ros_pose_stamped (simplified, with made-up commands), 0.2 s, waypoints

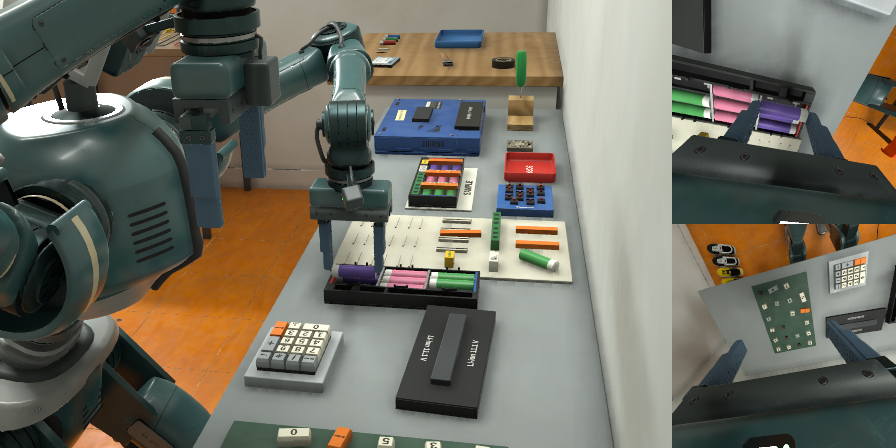R 319 -264 327, 0 0 -100, 0 100 0, 110. L 334 153 56, 0 0 -100, -100 -1 0, 64. Base. Camera 564 -907 577, -21 89 -39, 98 22 -4
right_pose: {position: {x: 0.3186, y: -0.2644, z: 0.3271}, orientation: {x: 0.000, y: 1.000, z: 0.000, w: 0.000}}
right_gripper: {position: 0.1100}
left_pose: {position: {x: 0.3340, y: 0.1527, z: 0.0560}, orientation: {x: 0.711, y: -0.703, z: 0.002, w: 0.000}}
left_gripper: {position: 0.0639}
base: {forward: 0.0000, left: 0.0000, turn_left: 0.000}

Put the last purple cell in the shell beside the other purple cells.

right_pose: {position: {x: 0.3185, y: -0.2644, z: 0.3271}, orientation: {x: 0.000, y: 1.000, z: 0.000, w: 0.000}}
left_pose: {position: {x: 0.3340, y: 0.1527, z: 0.0510}, orientation: {x: 0.711, y: -0.703, z: 0.002, w: 0.000}}
left_gripper: {position: 0.0542}
base: {forward: -0.0002, left: 0.0002, turn_left: 0.000}
